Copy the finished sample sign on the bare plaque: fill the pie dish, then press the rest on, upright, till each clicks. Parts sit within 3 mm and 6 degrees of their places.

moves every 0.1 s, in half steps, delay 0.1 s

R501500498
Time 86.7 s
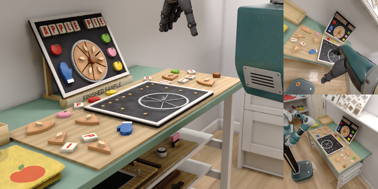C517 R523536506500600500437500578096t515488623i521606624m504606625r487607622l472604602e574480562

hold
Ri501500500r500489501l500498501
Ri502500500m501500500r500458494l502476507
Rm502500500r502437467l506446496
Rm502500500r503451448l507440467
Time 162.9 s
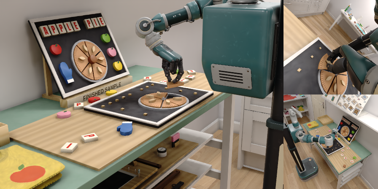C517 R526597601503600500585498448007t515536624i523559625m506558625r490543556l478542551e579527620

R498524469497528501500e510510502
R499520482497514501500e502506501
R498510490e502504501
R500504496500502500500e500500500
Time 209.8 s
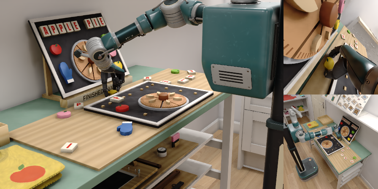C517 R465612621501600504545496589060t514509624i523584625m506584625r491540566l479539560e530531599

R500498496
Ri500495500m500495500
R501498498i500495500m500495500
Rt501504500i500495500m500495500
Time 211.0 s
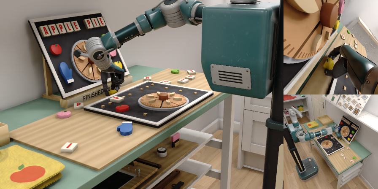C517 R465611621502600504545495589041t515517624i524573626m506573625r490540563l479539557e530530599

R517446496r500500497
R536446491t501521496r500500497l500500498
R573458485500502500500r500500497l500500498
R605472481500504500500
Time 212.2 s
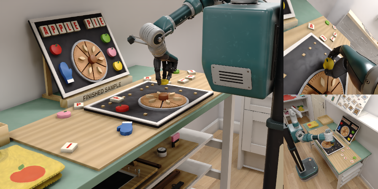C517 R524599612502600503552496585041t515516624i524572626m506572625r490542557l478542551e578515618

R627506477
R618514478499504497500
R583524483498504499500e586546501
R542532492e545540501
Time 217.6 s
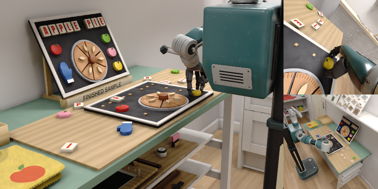C517 R549610608502600504559496581057t514511624i524583626m506582625r490540566l478539560e598528620

Rt501500500
hold
Rt501503500i500497500m500498500
R502500496t501505500i500495500m500495500
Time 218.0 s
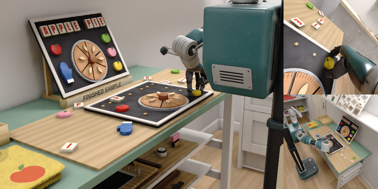C517 R549610608501600503559497581056t514511624i524582626m506582625r490540566l478539560e599528620

R502498496i500495500
R501498498t500505500i500495500m500495500
Rt500504500i500494500m500495500
Rt500504500i500494500m500496500
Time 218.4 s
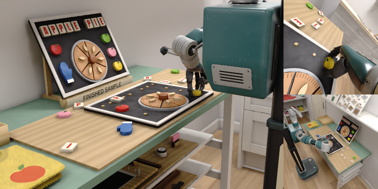C517 R549610608502600503559496581045t515516624i524576626m506576625r490540566l478539560e598528620

Rt500504500i499500500m500501500
Rt500505499i499496499m500498499
Rt501515497i499490498m500492498r500501498l501501498
R501496498t502524494i499484496m500486496r500500497
Rt502527493i498483496m500486496r500500497l501500497
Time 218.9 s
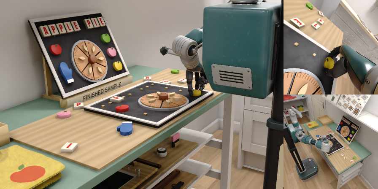C517 R549610608502600503559496581041t515519624i524575625m506575625r490540564l479540558e598528620

R500492496t502528493i498483496m500486496r500500497l500500498
R500490496r500500497l500500498
Rr500500497l500500498
R499492497r500500497l500501498
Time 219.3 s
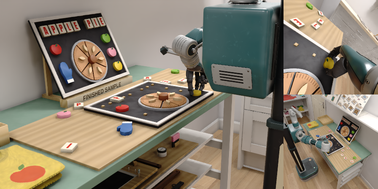C517 R549609608502600503559496581040t515519624i525574625m506574625r490540561l479540555e599528620

hold
Rr500501497l500501498
Rt502522495i498488498m500490497r500501498
R499496497t501507499i499496499m500496499r500500501l500499500
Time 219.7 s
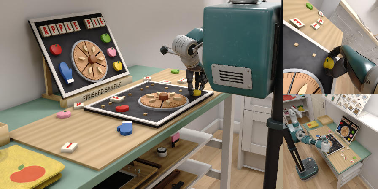C517 R549609608502600503559496580041t515518624i524574625m506574625r491541557l478541553e599528620

R499498497t500499500i500501500m500501500l500499501
Rt500499500i500501500m500501500
Rt500498500i500501500m500501500
Rt500498500i500502500m500502500
R500496496t500495500i500505500m500505500r500500501l500500501
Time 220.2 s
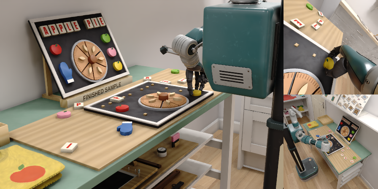C517 R549609608502600504559496581046t515516624i525577625m506577626r491540559l478540554e598528620

R500480496i500505500m500506500r500500503l500500503
R500464500i499503500m500503500r500500504
R498466525r500500504l500500503
R495482554t501500500r499500503
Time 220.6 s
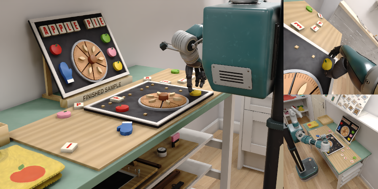C517 R548604610502600504559496581055t514512624i524581625m506582626r491540563l478540557e601527619

R491494589500502500500r499500502l501499503
R487498614500504500500r500500502l501500501
R486498626l501500501
R485498628500502500500
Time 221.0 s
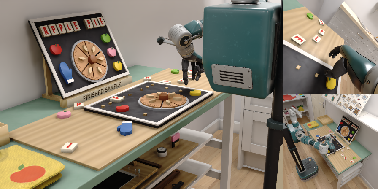C517 R546603632502600502561497579055t515512624i524581625m506582626r490540566l479540559e607527618

R486498626500502500500
R487500620502504501500e485508505
R490502591e485514505
R494506556e485516505
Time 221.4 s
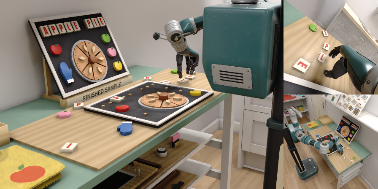C517 R543603656502600502562497578055t515512624i524581625m506582626r490540566l479539559e604529619

R496506524
R499504508
hold
hold
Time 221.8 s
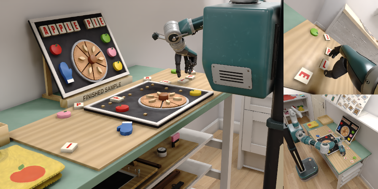C517 R542604660502600502562497578055t515512624i524581625m506582626r490540566l479539559e603530619

hold
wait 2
R499514497
R498528499
R500536500
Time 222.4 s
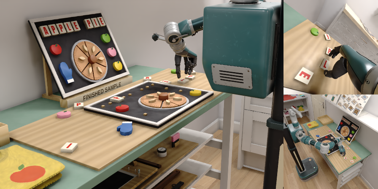C517 R542607660502600502562497578055t515512624i524581625m506582626r490540566l479539559e602531620

R501530498
R502524496
R501516498
R501508498
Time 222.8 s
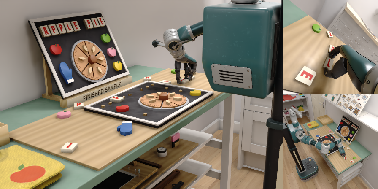C517 R542612660502600503562497578055t515512624i524581625m506582626r490540566l479539559e601532620

hold
hold
R501502498t500505500i500495500m500495500
R502498496
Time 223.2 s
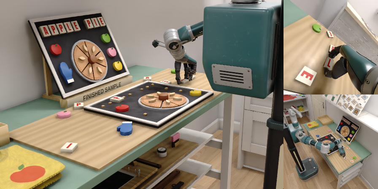C517 R542613660501600502562498578053t515512624i524580625m506580626r490540566l479539559e601532620

R502496496i500495500m500495500
Rt500505500i500495500m500495500
Rt500504500i500495500m500495500
R499498497502500501500t500504500i500495500m500495500
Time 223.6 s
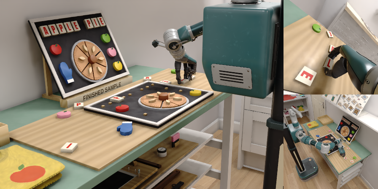C517 R542612660502600502562497578041t515517624i524573626m506573626r490540566l479539559e601532620

R499498497t500504500i500495500m500494500
Rt500503499i500498499m500498499
Rt501511498i499495499m500496498r500500498l500500499
Rt502519496i499492498m500493497r500500497l500500497
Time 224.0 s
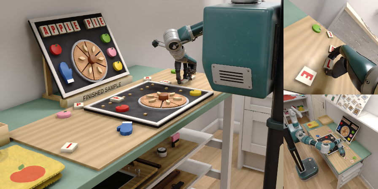C517 R542612660502600503562497578039t515518624i524571625m506571625r490540566l479539559e601532620

R501494498t502521496i499491498m500491497
R501478498t502521496i499489498m500490497r500500497l501500498
R498458495500498500500r500500497l501501498
R484450480500488500500r500500497l500500498
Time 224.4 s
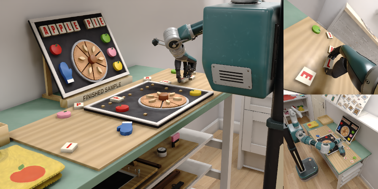C517 R542608660502600503562497579037t515519624i524571626m506571625r490540562l479540556e602531620

R465454464500476500500r500500497l500500498
R440470442501458498500
R419484425501442498500r500501497l500501498e475484503
R409494412501434498500
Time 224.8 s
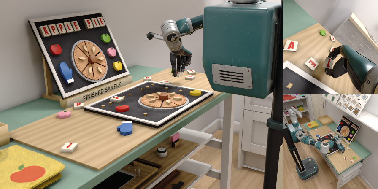C517 R533602651502600503543496590037t515519624i524571626m506571625r491540559l479540554e602529619

R407496411502432501500
R409500412500432500500t501520496r499501499l500501498
R411500413500432500500
R409498412500434500500e452488501
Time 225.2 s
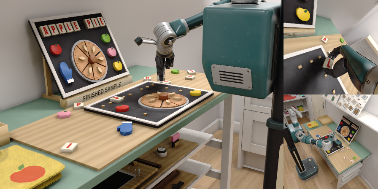C517 R512602631501600504490496599037t515519624i524570626m506571625r490541557l478542551e592527620

R407496411500434500500r500501499e448486500
R407496411498432499500e449486498
R408498414498432499500
R410498415497434501500
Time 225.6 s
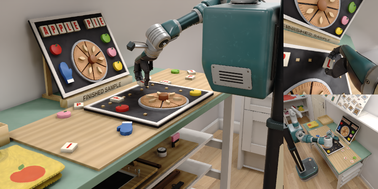C517 R493602613500600504445497584037t515519624i524570626m506571625r490542556l478542551e580524620

R413502418499436502500
R435512438499452502500
R462522462500472500500
R485518485500488500500
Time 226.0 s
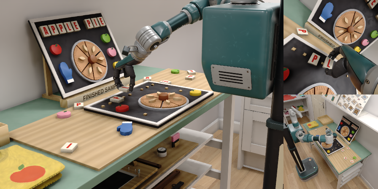C517 R479604600500600504420498560037t515519624i524570626m506571625r490542556l478542551e569525618

R494510493
hold
R499500497499500502500
R501498498
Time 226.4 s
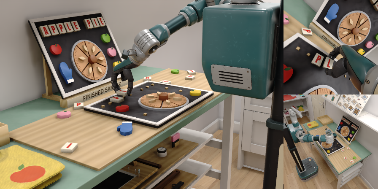C517 R478606600499600503419497558037t515519624i524570626m506571625r490542556l478542551e569525618

hold
hold
hold
R502506496497500501500
R502512494496500500500
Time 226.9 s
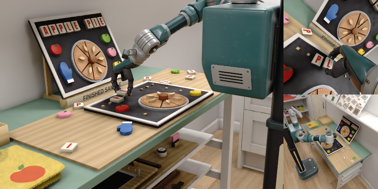C517 R478606600499600503419497558037t515519624i524570626m506571625r490542556l478542551e569526618

R502512496
R502508496
R502506496
R502508496
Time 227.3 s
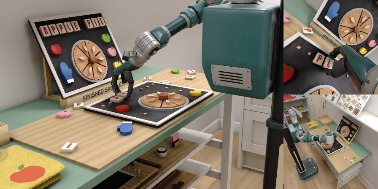C517 R478608599499600501419498558037t515519624i524570626m506571625r490542556l478542551e569527619

R501510498
R501510498
R501506498
hold
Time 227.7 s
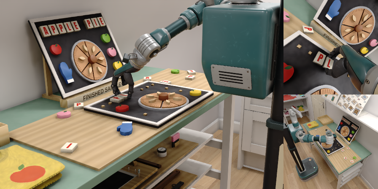C517 R478610599499600501419498558037t515519624i524570626m506571625r490542556l478542551e569528619

hold
Rt503521495r500501500
hold
hold
R502500496t501510499i500495499m500495499
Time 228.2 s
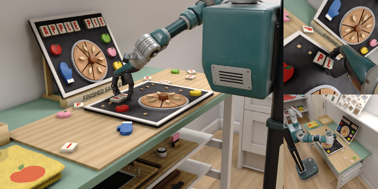C517 R478610599499600501419498558037t515519624i524570626m506571625r490543556l478542551e569528619

R502498496501502503500t499500500i500499500m500499500r500499500e500496500
Rt499499500i500501500m500501500
R502498494502500501500t500499500i500502500m500502500
R502496494t500498500i500502500m500502500
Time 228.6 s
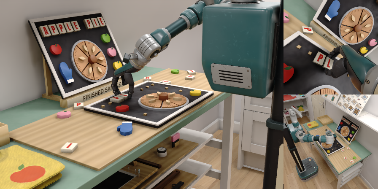C517 R479610599498600502419497559041t515517624i524573626m506573626r490542556l478542551e569527619

R502492496t500497500i500502500m500502500
R502486496t500495500i499508500m500507500r500500503l500499503
R503482497t500498500i500507500r500499504
R510478491497500497500i500504500m500504500r500497504l501498506
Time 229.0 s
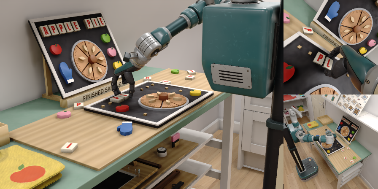C517 R479608599498600502419497559052t515513624i524580626m506579626r490542559l478541553e569526619

R518482484493500491500r500499505l500499503
R527488477490500487500r500500504
R530498474491500485500r500501503l500500502
R521506481493500491500r500500502
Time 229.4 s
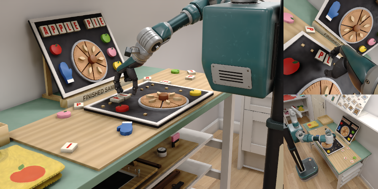C517 R484605595505600496419507559052t515513624i524580626m507580626r490540564l478540557e571524619

R508514490r500500502
R501524498l500500502
R501530498501500498500
R503530497i500501500l501500501
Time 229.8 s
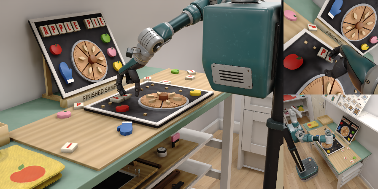C517 R484607594505600496419507559050t515513624i523578625m506578625r490540566l478539559e571525619

R505524498
R508508497i500503500m500503501
R504492500498500495500i501504500m500504501
R489488511503500503500
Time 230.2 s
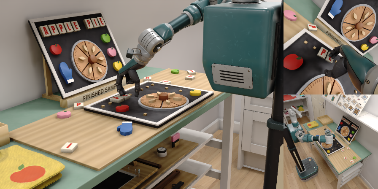C517 R485607594506600496419507558051t515513624i524580625m506580625r490540566l479539559e571525619

R472488521510500513500e493496497
R471502518510500513500i500499500m500499500e486502496
R478514512507500509500e489514500
R491524507
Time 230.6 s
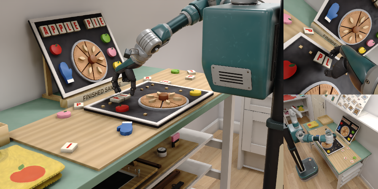C517 R479607598499600501419498559052t515513624i524580625m506580625r490540566l479539559e569525618

R497526501
R502518496502500501500
hold
R502504496
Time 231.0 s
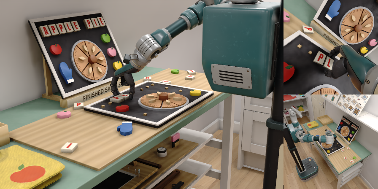C517 R479610599498600502419497559051t514514624i524580625m506580625r490540566l479539559e569528619

Rt501500500
R501504498t501503500i500497500m500497500
R501502498t501505500i500495500m500495500
R501498498m500495500
Ri500496500m500495500
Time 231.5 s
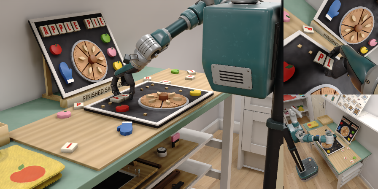C517 R479610599498600502419497559045t515516624i524576625m506576625r490540566l479539559e569528619

Rt500504500i500496500m500495500
Rt500504500i500496500m500498499
Rt500504500i500501500m500500499
Rt501505500i499498500m500496499
Rt501515497i499492499m500490498r500500498l500500498
R501498498t502525493i498486497m500485495r500500497
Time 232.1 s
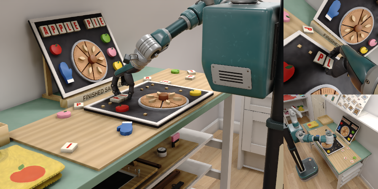C517 R479610599498600502419497559038t515520624i524573625m506573625r490540565l479539559e569528619

R501496498t502527492i498486497m499484495l500500497
R502492496t502528492i498485497m499483495r500500497
R500490496r500500497l501501498
Rl501501498
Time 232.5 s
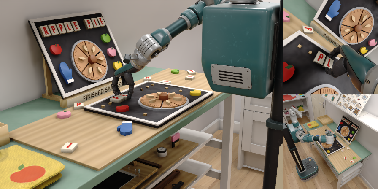C517 R479610599498600502419497559036t515521624i523572626m506573626r491540562l479540556e569527619

Ri499485496r500500497l500501498
hold
Rr499501497l500500498
Rt502521495i499489498m500488496r500500498
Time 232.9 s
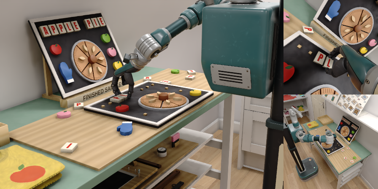C517 R479610599498600502419497559036t515521624i524572625m506572626r490541558l479541553e569527619

R502494496t501507499i500496499m500496499r500500501l501500500
R502496496t500499500i500501500m500501500l500500501
Rt500499500i500501500
Rt500498500i499501500m500501500
R501500498t500498500i500502500m500502500
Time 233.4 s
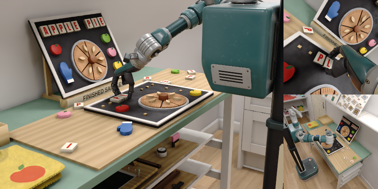C517 R479609599497600502419497559041t515519625i524574626m507575626r490541559l478541554e569527619

R501498498t500495500i500505500m500505500r500500501l500500501
R501480498t500493500i500507500m500507499r500500503l501499503
R497464497500502500500t500495500i500505500m500505499r500500504l500499504
R479466489500512500500l500499504
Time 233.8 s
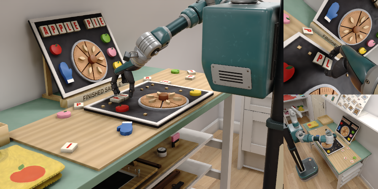C517 R479606599497600502419497559054t515513625i524581626m507581626r491540562l479540556e570525619

R455480479500524500500r500500502
R426492469501540498500r500500502
R408498461501550498500
R399500458500556500500r500500502l500500501
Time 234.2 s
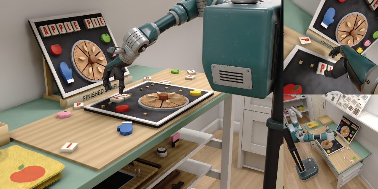C517 R465603594498600503437497577055t515512625i524581626m507582625r491540565l478539559e550525612

R399500456500556500500
R399498456500556500500
R403500457500554500500
R429504468500540500500m500499500
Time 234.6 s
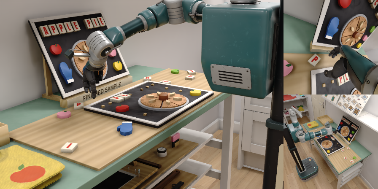C517 R444603585500600502472498596055t515512625i524581626m507582625r491540566l478539560e525530594

R458508480502524501500
R482506492502512501500
R493504497
hold
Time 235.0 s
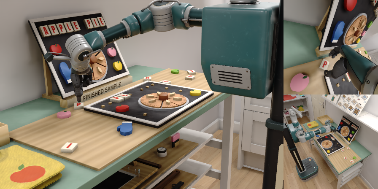C517 R438604582500600503484497599055t515512625i524581626m507581625r491540566l478539560e518534586

hold
hold
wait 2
R500514496
R500530494
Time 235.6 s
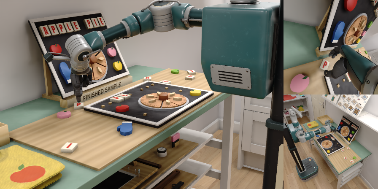C517 R438605582500600503483497599055t515512625i524581626m507581625r491540566l478539560e518534586

R500538494
R502534496
R502526496
R502518496
